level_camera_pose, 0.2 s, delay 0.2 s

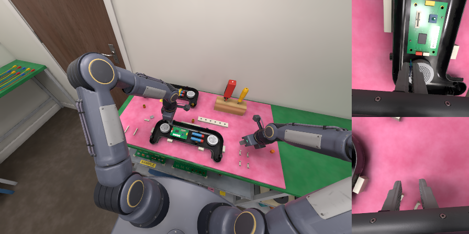R 368 646 324, -8 95 30, 97 0 25, 29. L -30 633 447, 0 100 0, -29 0 -96, 5. Base. Camera 716, 0 80 61, 100 0 0
R592661331492595530597500525029 L492658362500600500471500404005 B500500500

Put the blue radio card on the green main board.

R615664327500599515600500498029 L509662355500600500471500404000
